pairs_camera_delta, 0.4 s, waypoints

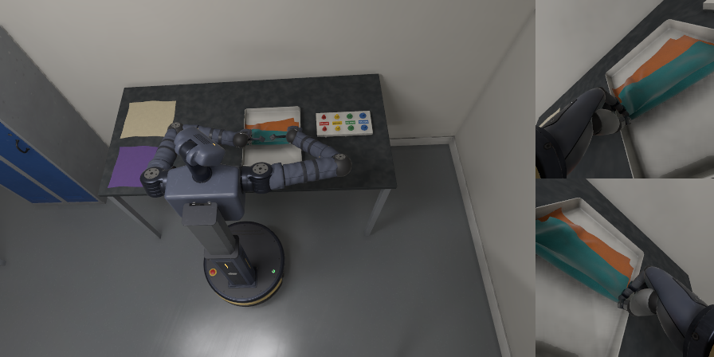R 129 -201 1959, 10 46 88, 2 -89 46, 0, tips 13 39 125, 17 51 125, 7 45 63, -10 43 56, -22 42 51. L -95 -189 1977, 9 45 89, -2 89 -45, 0, tips 16 -49 124, 17 -61 125, 7 -45 62, -10 -43 56, -22 -42 51. Base. Camera 1734, -9 -46 -88

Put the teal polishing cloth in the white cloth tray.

R: position x=+1 y=+31 z=+9 rotation rx=-0.1 ry=+0.0 rz=+0.0 thumb thumb_x=+5 thumb_y=+28 thumb_z=-12 index index_x=+5 index_y=-25 index_z=-12 middle middle_x=+0 middle_y=-1 middle_z=+1 ring ring_x=+0 ring_y=+0 ring_z=+0 little little_x=+1 little_y=-1 little_z=+1 | L: position x=+1 y=+31 z=+9 rotation rx=-0.1 ry=-0.1 rz=+0.0 thumb thumb_x=+1 thumb_y=-19 thumb_z=-9 index index_x=+3 index_y=+22 index_z=-9 middle middle_x=+0 middle_y=+1 middle_z=+1 ring ring_x=+0 ring_y=+0 ring_z=+0 little little_x=+1 little_y=+1 little_z=+0 | base forward=+0 left=+0 turn_left=+0.0
